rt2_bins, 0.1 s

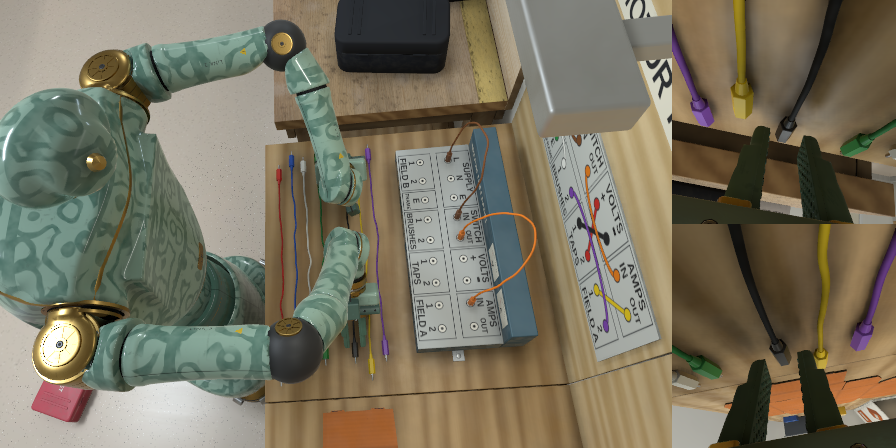R 475 -194 28, -1 -70 -71, 100 0 -1, 22. L 473 236 28, 0 70 -71, -100 0 0, 23. Base. Camera 513 -391 1109, -5 39 -92, 100 -6 -8

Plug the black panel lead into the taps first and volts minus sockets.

0 128 126 126 128 128 128 204 128 130 125 128 128 128 202 128 128 128
